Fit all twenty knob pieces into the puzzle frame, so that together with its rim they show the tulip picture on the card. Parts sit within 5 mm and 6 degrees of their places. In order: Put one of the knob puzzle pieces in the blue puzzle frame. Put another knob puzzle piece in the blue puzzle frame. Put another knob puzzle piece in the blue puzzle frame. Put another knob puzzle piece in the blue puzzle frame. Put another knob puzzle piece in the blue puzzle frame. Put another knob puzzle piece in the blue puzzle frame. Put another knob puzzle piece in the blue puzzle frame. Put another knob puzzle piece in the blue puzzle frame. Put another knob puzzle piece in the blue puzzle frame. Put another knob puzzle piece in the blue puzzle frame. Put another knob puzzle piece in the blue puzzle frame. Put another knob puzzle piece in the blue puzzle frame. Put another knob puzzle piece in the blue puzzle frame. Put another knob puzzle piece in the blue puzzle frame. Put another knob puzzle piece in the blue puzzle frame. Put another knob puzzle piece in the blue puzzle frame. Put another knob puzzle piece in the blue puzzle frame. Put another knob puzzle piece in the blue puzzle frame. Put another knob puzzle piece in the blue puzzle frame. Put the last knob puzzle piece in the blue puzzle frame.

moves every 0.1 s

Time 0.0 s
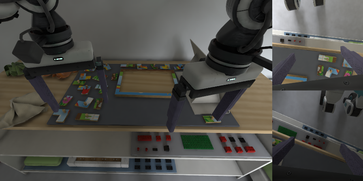C542 R540573300500600500403500476128e606484272 L461572315500600500403500476128e401511271 E486542

hold
R500497500 L500497500
R500490500e500491500 L500490500e500491500
R500482500e500482500 L500482500e500482500
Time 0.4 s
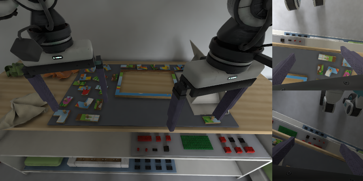C542 R539572300500600500403500476128e606486272 L461571315500600500403500476128e401512271 E486542

R500477500e500478500 L500477500e500478500
R500476500e500478499 L500476500e501478500
R500477500e500479499 L500477500e501478500
R500481500e500480500 L500481500e500480500
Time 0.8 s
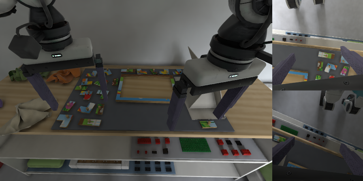C542 R539571300500600500403500476128e606485272 L461570315500600500403500476128e401512271 E486542

R500488500e499482503 L500488500e499484501
hold
hold
hold
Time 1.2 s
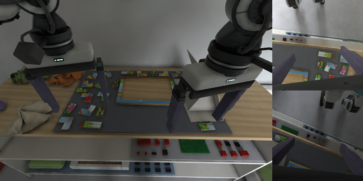C542 R540574300500600500403500476128e606484273 L461572315500600500403500476128e401512271 E486542

hold
hold
B500500499
B500500494
B500500486
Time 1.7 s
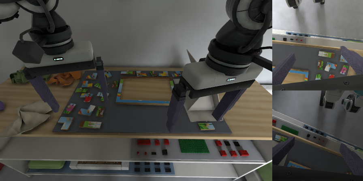C542 R540573300500600500403500476128e606484273 L461572315500600500403500476128e401512271 E486542

B500500478
R501500500 L501500500 B500500471
B500500464
B500500456
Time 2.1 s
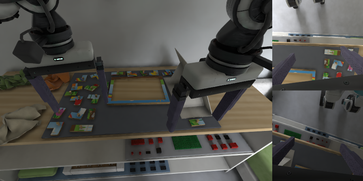C542 R540573300500600500403500476128e606484272 L461572315500600500403500476128e401511271 E486542

B500500449
L501500500 B500500443
R501500499 B500500438
B500500434
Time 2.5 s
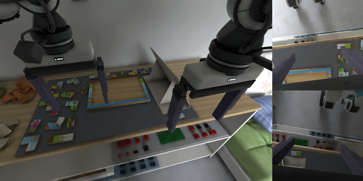C542 R540573300500600500403500476128e607485272 L462572315500600500403500476128e401511271 E486542

B500500430
B500500426
B500500422
B500500420
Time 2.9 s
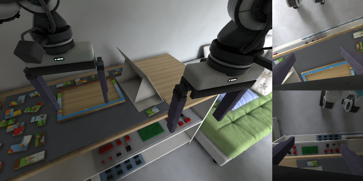C542 R540573300500600500403500476128e607485272 L462572315500600500403500476128e401512271 E486542

B500500420
B500500420
B500500420
B500500420
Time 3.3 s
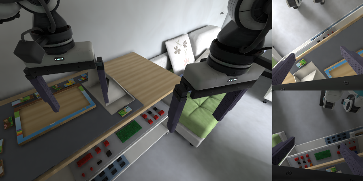C542 R540573300500600500403500476128e607485272 L462572315500600500403500476128e401511271 E486542

B500500422
B500500426
B500500429
B500500433
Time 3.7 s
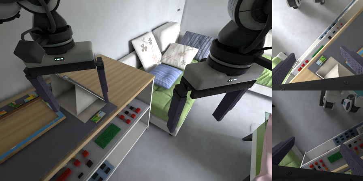C542 R540573300500600500403500476128e607485272 L462572315500600500403500476128e401511271 E486542

B500500438
B500500444
B500500450
B500500456
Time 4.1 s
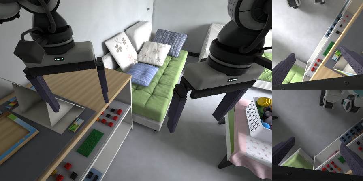C542 R540573300500600500403500476128e607485272 L462572315500600500403500476128e401511271 E486542

B500500463
R499500501 B500500470
B500500478
L499500500 B500500486
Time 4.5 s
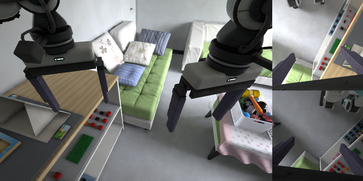C542 R540573300500600500403500476128e606485272 L462572315500600500403500476128e401511271 E486542

B500500493
L499500500 B505500498
B515500501
B527500501
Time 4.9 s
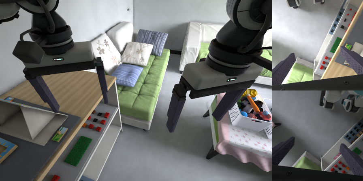C542 R540573300500600501403500476128e606485273 L461571315500600500403500476128e401512272 E486542

B538500500
B547500499
B554500499
B560500499
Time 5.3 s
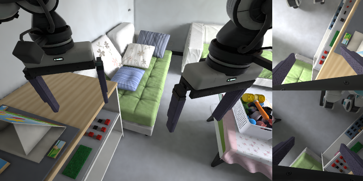C542 R540573300500600500403500476128e606485273 L461572315500600500403500476128e401512271 E486542

B563500500
B563500500
B561500500
B557500500
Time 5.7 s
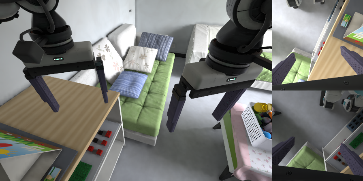C543 R540573300500600500403500476128e606484272 L461572315500600500403500476128e401512271 E486542

B550500500
B542500499
B532500499
B521500500
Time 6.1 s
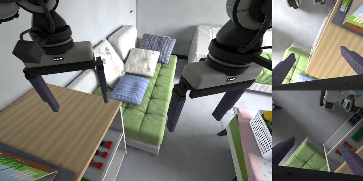C543 R540573300500600500403500476128e606484272 L461572315500600500403500476128e401511270 E486542

B509500500
R500499498 B501500502
B499500506
B500500511
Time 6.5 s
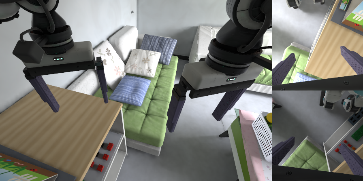C542 R540573300500600500403500476128e606484273 L461572315500600500403500476128e401512271 E486542

B500500516
B501500521
B501500526
R499500500 B500500531
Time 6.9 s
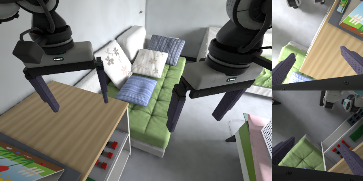C542 R540573300500600500403500476128e606484273 L461572315500600500403500476128e401512271 E486542

L499500500 B500500536
B500500540
B500500544
B500500548
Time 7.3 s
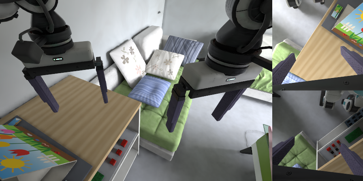C542 R539573300500600500403500476128e606484273 L461572315500600500403500476128e401512271 E486542

B500500552
B500500556
B500500560
B500500563
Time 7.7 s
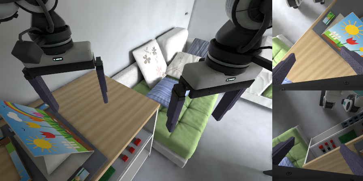C542 R539573300500600500403500476128e606484273 L461572315500600500403500476128e400512271 E486542

B500500566
L499500499 B500500570
R499500500 B500500572
B500500574
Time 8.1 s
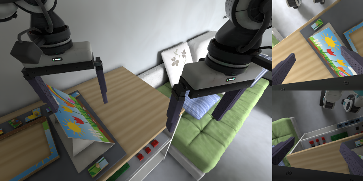C542 R539573300500600500403500476128e606484273 L461572315500600500403500476128e400512271 E486542

B500500577
B500500579
R500500500 B500500580
B500500582
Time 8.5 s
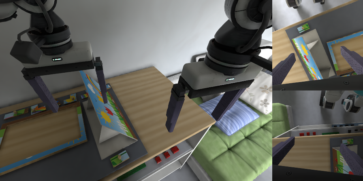C542 R539573300500600500403500476128e606484273 L461572315500600500403500476128e400512271 E486542

B500500583
B500500583
R500500500 B500500584
L500500500 B500500584
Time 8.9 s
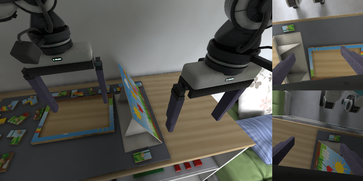C542 R539573300500600500403500476128e606484273 L461572315500600500403500476128e400512271 E486542

B500500584
B500500584
B500500583
B500500582
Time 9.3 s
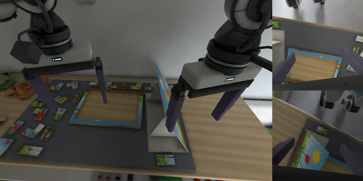C542 R539573300500600500403500476128e606484273 L461572315500600500403500476128e400512271 E486542

B500500580
B500500579
B500500577
B500500575
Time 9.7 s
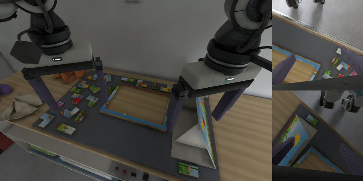C542 R539573300500600500403500476128e606484273 L461572315500600500403500476128e400512271 E486542

B500500573
B500500570
B500500567
B500500563
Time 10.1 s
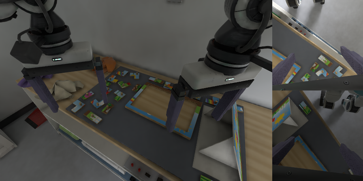C542 R539573300500600500403500476128e606484273 L461572315500600500403500476128e400512271 E486542

B500500560
L501500500 B500500557
B500500553
B500500549
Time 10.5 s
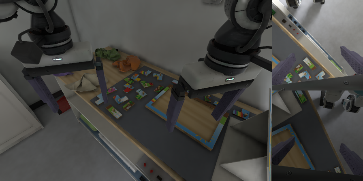C542 R539573300500600500403500476128e606484273 L461572315500600500403500476128e400512271 E486542

R501500500 B500500545
B500500540
B500500535
B500500531
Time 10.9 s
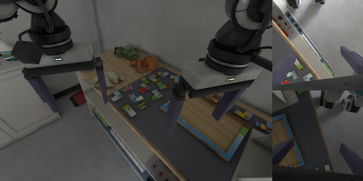C542 R539573300500600500403500476128e606484273 L461572315500600500403500476128e400512271 E486542

B500500527
B500500522
B500500517
R501500499 L501500501 B500500512
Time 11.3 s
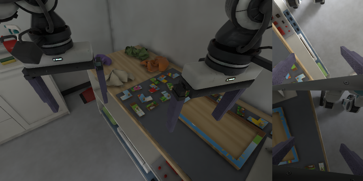C542 R539573300500600500403500476128e606484273 L461572315500600500403500476128e400512271 E486542

B500500507
hold
hold
hold
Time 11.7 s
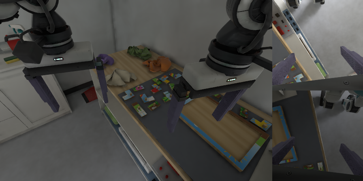C542 R540573300500600500403500476128e606484272 L461572315500600500403500476128e401512271 E486542

E489501
E463502
E429503
E399504
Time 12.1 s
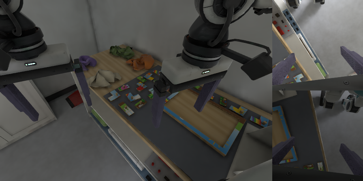C543 R526573306500600500409500458128e596484292 L446572306500600500409500458128e395511252 E475543

E381505
E380506
E394505
E424504
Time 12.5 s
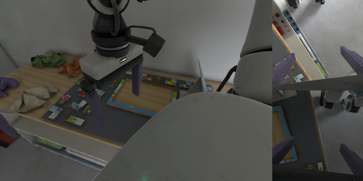C544 R486573309500600500440500420128e555484331 L416571271500600500440500420128e398511198 E446544

hold
hold
hold
hold
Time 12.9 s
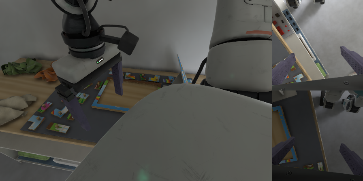C545 R479573308500600500449500414128e545484336 L413571262500600500449500414128e402511188 E441544

hold
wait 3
R500499503501501500500
R499496508501504500500
R498493515502507501500e507498496
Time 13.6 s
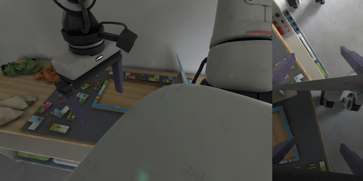C545 R478571310500600501445501417128e546484336 L413571262500600500449500414128e402511189 E440544

R499490521503509502500e511496494
R500487527504512502500e514495493
R501483533504516502500e515496491
R503480538505518503500e518496489
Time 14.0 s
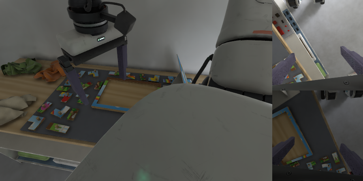C545 R479565323497600507429503430128e552482333 L413571262500600500449500414128e402511188 E440544

R507476542505520504500e521496488
R512473546505523504500e523497487
R518471549504525505500e525499486
R525469551504527506500e528500484
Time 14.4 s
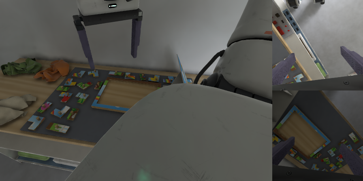C545 R485553344493599514408499460128e563482327 L413571262500600500449500414128e402511188 E440544

R533468550503529506500e529502483
R541469548502531507500e530505483
R548471546500532508500e531509483
R556475543499532508500e531512483
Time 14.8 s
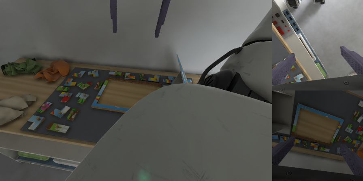C545 R505539365489598518401487507128e577485320 L413571262500600500449500414128e402511188 E440544

R562480538497532508500e531514483
R566486531495531509500e530517484
R568493525494531510500e529520484
R568501519492530510500e526522486
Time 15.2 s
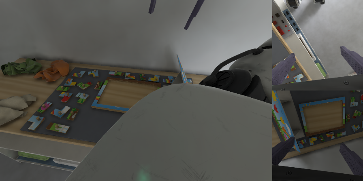C545 R534535377481597517418475552128e591493313 L413571262500600500449500414128e402511188 E440544

R566508513490528509500e524524488
R563514507489526509500e521525489
R558520502489524509500e519526489
R552524498488522509500e517527491
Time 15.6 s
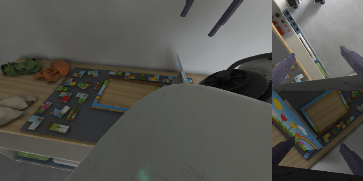C545 R561542380470595509449476583128e601505308 L413571262500600500449500414128e402511188 E440544

R546526495487520508500e514526493
R539528493487518508500e511523495
R532528492488515507500e509522496
R526526491490513506500e508521496
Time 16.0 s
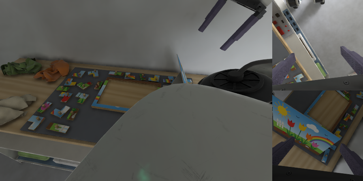C545 R577554376459591500475488596128e606516305 L413571262500600500449500414128e402511188 E440544

R520523491491510505500e506519497
R516520492492508504500e504514499
R511516494493506503500e502510500
R507512496495505502500e502509500
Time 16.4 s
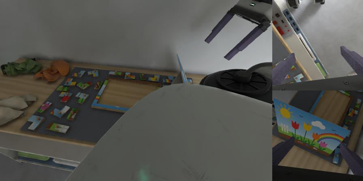C545 R583562373453588495487498599128e608523304 L413571262500600500449500414128e402511188 E440544

R504507497497503501500
R502503498
hold
R500500500500500500500
hold
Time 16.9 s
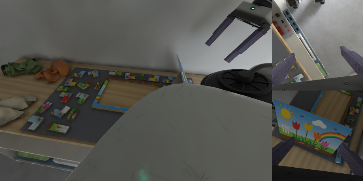C545 R584564372452587495489500599128e609525304 L413571262500600500449500414128e402511188 E440544

R500500500500500500460
R500506503500499498460
R500514507501499495460
R501524513501498492500
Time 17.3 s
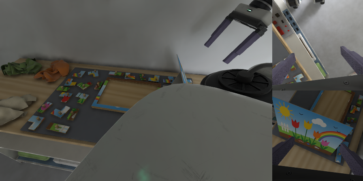C545 R584567374455589494488500599128e608525305 L413571262500600500449500414128e402511188 E440544

R502533519502496488500
R503542525503491484460
R505547530505484481460
R506547536507477481460
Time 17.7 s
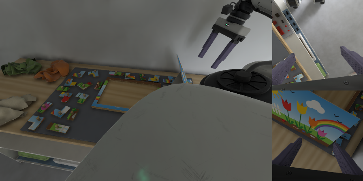C545 R585585384477597493473500596088e605526314 L413571262500600500449500414128e402511188 E440544

R506543541508471484460
R503541543508466488460
R500541542507463491467
R496541538506463494500
